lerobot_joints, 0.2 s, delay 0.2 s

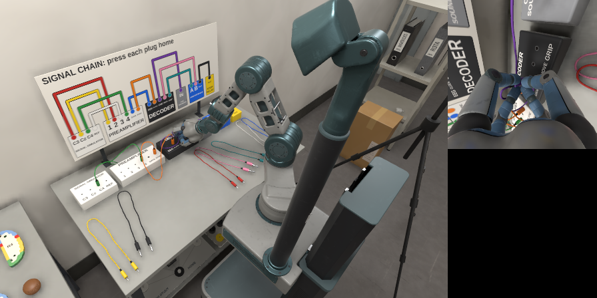R joints 50 -67 26 133 6 -27 -127, 629 -19 89, 73 13 -67, -59 62 -52, 7, tips 0 -18 156, 10 0 153, 0 9 153, -17 0 155. Torso joints 589. Base. Camera -173 575 965, 48 -54 -70, -71 -70 6
{"j1.pos": 50.1, "j2.pos": -67.3, "j3.pos": 26.5, "j4.pos": 133.1, "j5.pos": 6.2, "j6.pos": -27.1, "j7.pos": -126.8, "grip.pos": 5, "thumb_x.pos": 0.0, "thumb_y.pos": -17.8, "thumb_z.pos": 155.6, "index_x.pos": 10.5, "index_y.pos": 0.0, "index_z.pos": 153.2, "middle_x.pos": 0.0, "middle_y.pos": 8.7, "middle_z.pos": 152.6, "ring_x.pos": -17.3, "ring_y.pos": 0.0, "ring_z.pos": 155.4, "t1.pos": 589.4, "forward.pos": 0.0, "left.pos": 0.0, "turn_left.pos": 0.0}

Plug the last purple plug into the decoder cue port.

{"j1.pos": 49.7, "j2.pos": -66.0, "j3.pos": 28.3, "j4.pos": 131.4, "j5.pos": 4.9, "j6.pos": -25.0, "j7.pos": -127.7, "grip.pos": 0, "thumb_x.pos": 0.0, "thumb_y.pos": -6.6, "thumb_z.pos": 150.2, "index_x.pos": -2.5, "index_y.pos": 0.0, "index_z.pos": 145.2, "middle_x.pos": 0.0, "middle_y.pos": -3.3, "middle_z.pos": 145.6, "ring_x.pos": 1.6, "ring_y.pos": 0.0, "ring_z.pos": 145.4, "t1.pos": 589.3, "forward.pos": 0.0, "left.pos": 0.0, "turn_left.pos": 0.0}
